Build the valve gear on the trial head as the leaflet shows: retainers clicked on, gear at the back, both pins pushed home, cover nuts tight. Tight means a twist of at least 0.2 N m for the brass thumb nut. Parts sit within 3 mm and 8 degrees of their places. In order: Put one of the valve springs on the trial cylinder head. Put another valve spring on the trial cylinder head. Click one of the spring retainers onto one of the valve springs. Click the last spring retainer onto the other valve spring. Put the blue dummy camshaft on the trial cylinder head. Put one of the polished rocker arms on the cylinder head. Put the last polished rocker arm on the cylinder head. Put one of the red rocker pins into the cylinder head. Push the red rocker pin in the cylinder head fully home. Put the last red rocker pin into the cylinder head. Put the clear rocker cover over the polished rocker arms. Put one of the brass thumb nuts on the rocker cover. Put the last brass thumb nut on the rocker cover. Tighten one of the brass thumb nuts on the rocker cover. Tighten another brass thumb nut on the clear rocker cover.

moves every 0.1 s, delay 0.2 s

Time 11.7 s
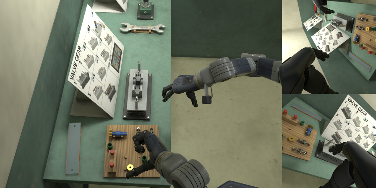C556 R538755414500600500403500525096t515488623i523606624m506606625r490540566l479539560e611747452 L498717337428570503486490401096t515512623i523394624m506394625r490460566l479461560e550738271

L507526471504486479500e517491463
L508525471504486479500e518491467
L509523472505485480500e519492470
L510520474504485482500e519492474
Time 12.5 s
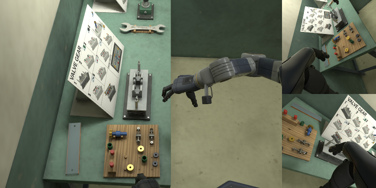C556 R538755413500600500403500525096t515488623i523606624m506606625r490540566l479539560e611746452 L506738314478598496526501403096t515512623i523394624m506394625r490460566l479461560e565731246

L508509487502491490500e511495490
L507507490502493492500e509496492
L505504493502495495500e507498494
L504502496501497497500e503499497
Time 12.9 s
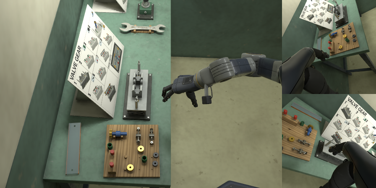C556 R538755413500600500403500525096t515488623i523606624m506606625r490540566l479539560e611746452 L511744307497600499542500409096t515512623i523394624m506394625r490460566l479461560e573729239

Le500499499
hold
hold
hold
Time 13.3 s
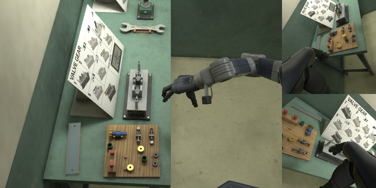C556 R538755413500600500403500525096t515488623i523606624m506606625r490540566l479539560e611747452 L512745306500600500544500410096t515512623i523394624m506394625r490460566l479461560e574728238

hold
L502499500
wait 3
B501497501
B504490503
B507482505
B510473508
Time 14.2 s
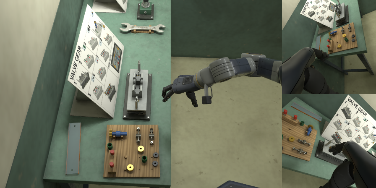C556 R538754414500600500403500524096t515488623i523606624m506606625r490540566l479539560e610747454 L512745306500600500544500410096t515512623i523394624m506394625r490460566l479461560e574728239

B514465510
B517458513
B519453514
B521448516
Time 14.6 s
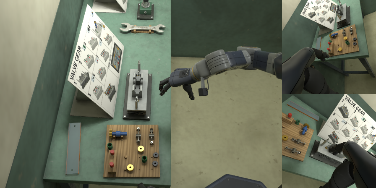C556 R534754425500600500402500522096t515488623i523606624m506606625r490540566l479539560e605747469 L511744317500600500547500411096t515512623i523394624m506394625r490460566l479461560e575728253

B523443517
B524440518
B524438519
B525438519
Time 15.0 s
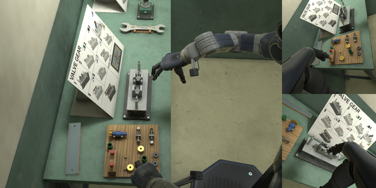C556 R526754445500600500401500517096t515488623i523606624m506606625r490540566l479539560e594747494 L509745336500600500551500414096t515512623i523394624m506394625r490460566l479461560e576728277

B525438518
B524440518
B522443517
L502499499 B521447516
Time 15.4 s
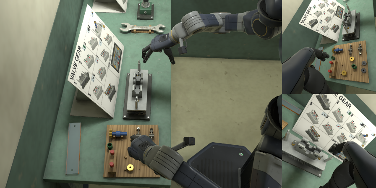C556 R516755469500600500401500511096t515488623i523606624m506606625r490540566l479539560e581746520 L505744359500600500556500417096t515512623i523394624m506394625r490460566l479461560e576728303

B519453514
B517459513
B514465511
B510473508
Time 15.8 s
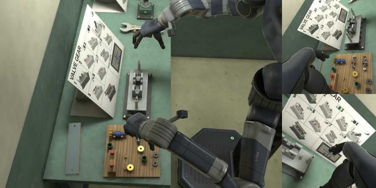C556 R507755488500600500400500506096t515488623i523606624m506606625r490540566l479539560e570747540 L501744377500600500560500420096t515512623i523394624m506394625r490460566l479461560e574728323

B507482505
B504490503
hold
hold
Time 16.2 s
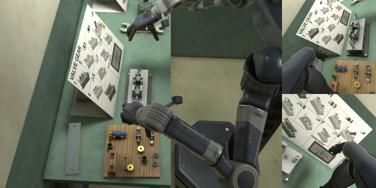C556 R502755496500600500400500504096t515488623i523606624m506606625r490540566l479539560e565747549 L499744385500600500562500421096t515512623i523394624m506394625r490460566l479461560e574728331

hold
hold
hold
R505498516498488503500t500503501i500494501m500497500 Lt500497501i500506501m500503500
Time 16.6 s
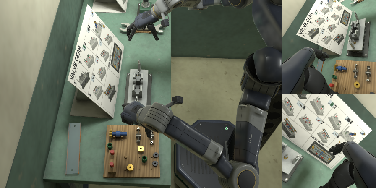C556 R502754495500600500400500504096t515488623i523606624m506606625r490540566l479539560e565747549 L499744384500600500562500421096t515512623i523394624m506394625r490460566l479461560e574728331

R510496530497475505500t500511501i500485501m500488500 Lt500489501i500515501m500512500
R513494538496469507500t500512501i500486501m500488500 Lt500488501i501514501m500512500
R513493540495467508500t500513500i501489500m500488500 Lt500487500i501511500m500512500
R511493541494467508500t500511500i501489500m500488500 Lt500489500i500511500m500512500
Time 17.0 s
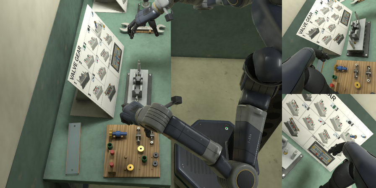C556 R504754504496600497402496479086t515495625i523594626m506599625r490540566l479539560e582750553 L499744385500600500562500421086t515505625i523406626m506402625r490460566l479461560e574728331

R510494542495467508500t500513500i500489500m500488500 Lt500487500i500511500m500512500
R510494541495466509500t500514500i500489500m500488500 Lt500486500i500511500m500512500
R511493539495466509500t500511500i500488500m500488500 Lt500489500i500512500m500512500
R510494534496471507500t500510500i500495500m500489500 Lt500490500i500511500m500512500
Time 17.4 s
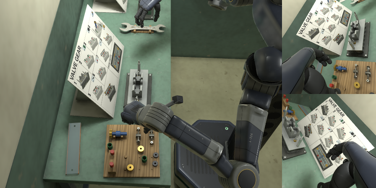C556 R508751519490598486422483440060t515508624i524582626m506585625r490540566l479539560e593750556 L499744385500600500562500421060t515492624i524418626m506415625r490460566l479461560e574728331

R508495525497478505500t500502500i500495500m500495500 Lt500491500i500506500m500505500
R505497513499487503500t500503500m500496500e494489508 Lt500497500i500503500m500505500
Rt500499500m500499500 Lt500497500
Rt500509499i499495499m500495499r500500499l500500499 Lt500497499i500503499m500503499l500500499
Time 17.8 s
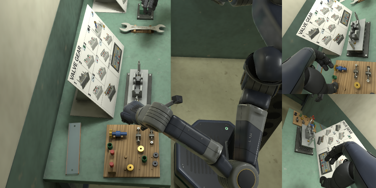C556 R511748535487595473458470414037t515520624i524572626m506572625r490540566l479539560e591743561 L499744385500600500562500421032t515477625i524431626m506428625r490460566l479461560e574728331

Rt500503500i500500499m500499500r500500499 Lt501489497i499506498m500506498r500500497l500500498
Ri500501500r499500500 Lt500499500i500499500m500501500r499500500l500499500
Rr500500501 Lr500500501l500500501
Rm500501500 Ll500500501
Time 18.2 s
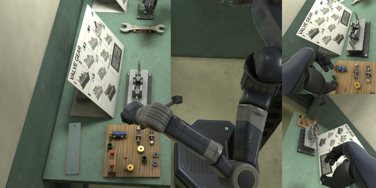C556 R511748535488596473460471413029t515525624i524569625m506569625r490540566l479539559e591743561 L499744385500600500562500421021t516470623i523435624m506434624r490460565l479461559e574728331

Li500499500
hold
R502500500
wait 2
L487505502499493501500
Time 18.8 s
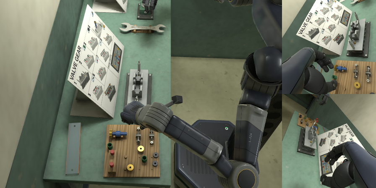C556 R511749535488596474460471413032t515524624i524570625m506570625r490540566l479539559e591743561 L499744385500600500562500421027t515474624i524432625m506432625r490460566l479461560e574728331

L472513503497487502500
L467526504496484503500
L468538505496482503500
L471544505496482503500e492516512
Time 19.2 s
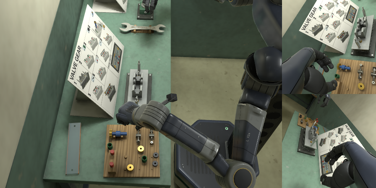C556 R511749535488596474460471413032t515524624i524570625m506570625r490540566l479539559e591743561 L491749385499600497571499430028t515474624i524432625m506432625r490460566l479461560e569730333

L473546504496482504500e493516513
L474547503496481504500e492519516
L476545504496482504500e490519519
L481535504497486503500
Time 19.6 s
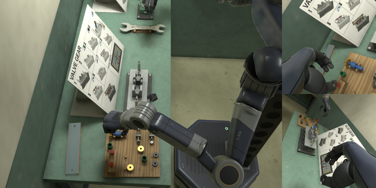C556 R511749535488596474460471413032t515524624i524570625m506570625r490540566l479539559e591743561 L477768387497599490588498452028t515474624i524432625m506432625r490460566l479461560e565737339

L487524502498490502500
L494513501498495502500
L499504500
hold
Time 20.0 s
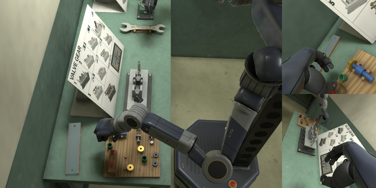C556 R511749535488596474460471413032t515524624i524570625m506570625r490540566l479539559e591743561 L469782387496599485595499470028t515474624i524432625m506432625r490460566l479461560e562742345

R501499499
hold
hold
hold
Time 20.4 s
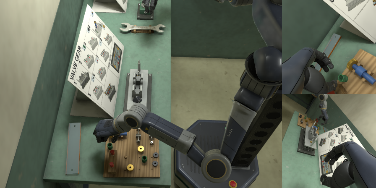C556 R511749535488596474460471413032t515524624i524570625m506570625r490540566l479539559e591743561 L469783387495599484595500470028t515474624i524432625m506432625r490460566l479461560e562742345

L500499499
hold
L501500499
L501500499
hold
L502505499
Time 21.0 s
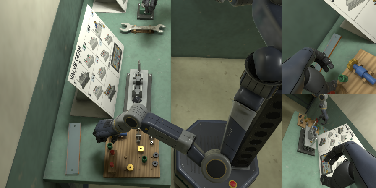C556 R511749535488596474460471413032t515524624i524570625m506570625r490540566l479539559e591743561 L469783387495599484595500470028t515474624i524432625m506432625r490460566l479461560e562742345

L503515499501500500500
L503522498
L502522498
L502518499
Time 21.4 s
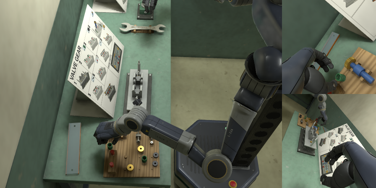C556 R511749535488596474460471413032t515524624i524570625m506570625r490540566l479539559e591743561 L469789387495599485595500470028t515474624i524432625m506432625r490460566l479461560e564745346

L501513500e500502502
L501508500
hold
hold
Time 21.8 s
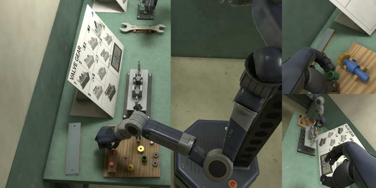C556 R511749535488596474460471413032t515524624i524570625m506570625r490540566l479539559e591743561 L470795387495599485595500470028t515474624i524432625m506432625r490460566l479461560e565746347

hold
Lt500495500i500504500m500505500
hold
Lt500495500i500504500m500505500
Lt500496500i500505500m500505500
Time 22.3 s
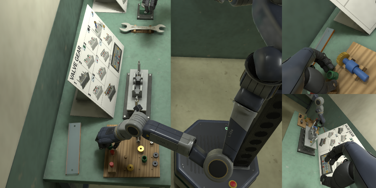C556 R511749535488596474460471413032t515524624i524570625m506570625r490540566l479539559e591743561 L470795387495599485595500470021t515471624i524435625m506436625r490460566l479461560e565746347

Lt500496500m500505500
Lt500501500i500505500m501500500
Lt500496499i500501500m500501499
Lt501489497i499503499m500504498r500500498l500500498
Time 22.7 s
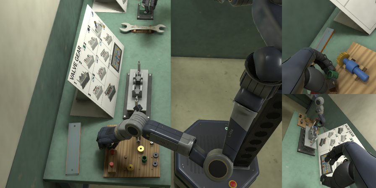C556 R511749535488596474460471413032t515524624i524570625m506570625r490540566l479539559e591743561 L470795387495599485595500470016t515470625i524439626m506439626r490460566l479461560e565746347

Lt501483495i499505498m500508497r500500497l501500497
Lt501488497m500506498
Li499506498m500507498r500500497l501499497
Lr500500497
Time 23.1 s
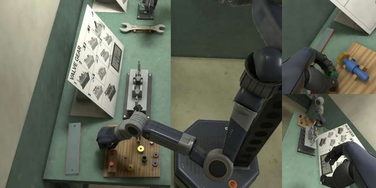C556 R511749535488596474460471413032t515524624i524570625m506570625r490540566l479539559e591743561 L470795387495599485595500470013t516467624i524439625m506439625r490460564l479461557e565746347

Lt501488496r500500497l500500498
Lr500500497l500500498
hold
L501496500t500488496r500499497l500499498
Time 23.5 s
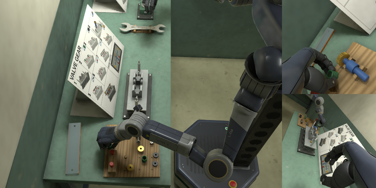C556 R511749535488596474460471413032t515524624i524570625m506570625r490540566l479539559e591743561 L470795387495599485595500470013t516468624i524439625m507440626r490460560l479460554e565746347

L501490500
L502482504
L506474512m499506497r499499498l500499498
L510471524500499500500
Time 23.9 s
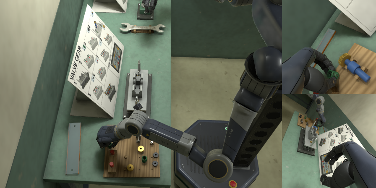C556 R511749535488596474460471413032t515524624i524570625m506570625r490540566l479539559e591743561 L470791388495599485595500470013t516468624i524439625m507440626r491459558l479459552e564745347

L514474536e484495506
L517477543t500486496i499507498m500507497r500498499e480495509
L518478545t500485496e477496514
L518477545t501483495i499508498m500508497r500499500e475495518
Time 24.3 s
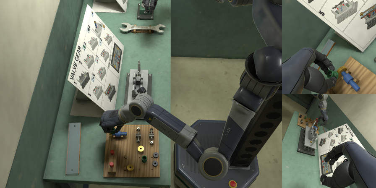C556 R511749535488596474460471413032t515524624i524570625m506570625r490540566l479539559e591743561 L475779402495599485596500471013t516468624i524439625m506440625r490458556l478458551e559744349

L518477545500499499500i498508497e473493521
L518479546m500508496e471493525
L518482547e471493528
L518486547e473493531
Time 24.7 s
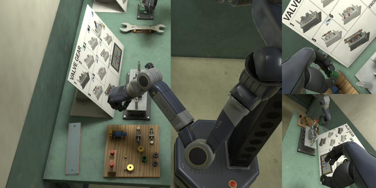C556 R511749535488596474460471413032t515524624i524570625m506570625r490540566l479539559e591743561 L482770423496599485596500472013t516467624i524439625m506440625r490457556l478458551e547741357

L519491548500499500500e476494535
L519495549e478495539
L519498549e482496541
L519501548e486496542
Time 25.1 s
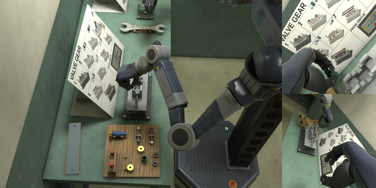C556 R511749535488596474460471413032t515524624i524570625m506570625r490540566l479539559e591743561 L489765445496599485596500473013t516467624i523439625m506440625r490457556l478458551e535738373

L519504547e489496542
L516509538
L510515522500499500500
L505514509
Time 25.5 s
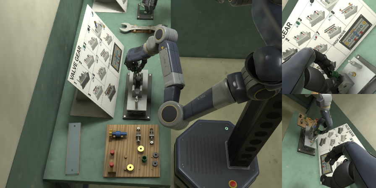C556 R511749535488596474460471413032t515524624i524570625m506570625r490540566l479539559e591743561 L496767465496599485596500473013t516467624i523439625m506440625r490457556l478458551e531737387

L502506501
hold
hold
hold
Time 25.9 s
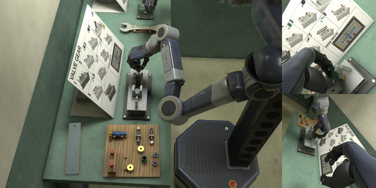C556 R511749535488596474460471413032t515524624i524570625m506570625r490540566l479539559e591743561 L497771469496599485596499474013t516467624i523439625m506440625r490457556l478458551e531739393

L501505498505500500500
L501510496508500499500
L501515495505500499500
L501517497
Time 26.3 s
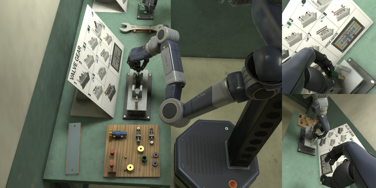C556 R511749535488596473460471413032t515524624i524570625m506570625r490540566l479539559e591743561 L498774468497600491596500474013t516467624i523439625m506440625r490457556l478458551e533742389

L501515499
L501511500t500484494e502502498
L501509499e501501498
L501507499e502502499
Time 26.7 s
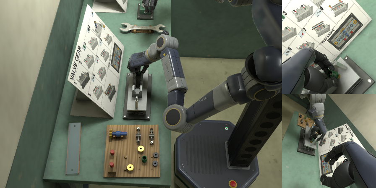C556 R511749535488596473460471413032t515524624i524570625m506570625r490540566l479539559e591743561 L498781468497600492596500474013t516467624i523439625m506440625r490457556l478458551e536744388

L501504499e501502499
L501501499
hold
hold
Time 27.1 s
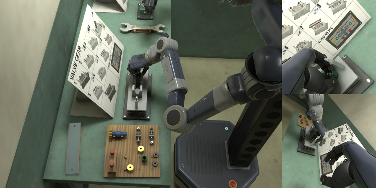C556 R511749535488596474460471413032t515524624i524570625m506570625r490540566l479539559e591743561 L498783468497600492596501474013t515467624i523439625m506440625r490457556l478458551e536745388

Lt500488496i499506498m500506498
Lt500496499i500502499m500502499
Lt500501500i500499500m500499500
Lt500502500i500498500m500498500
Lt500503500i500497500m500497500
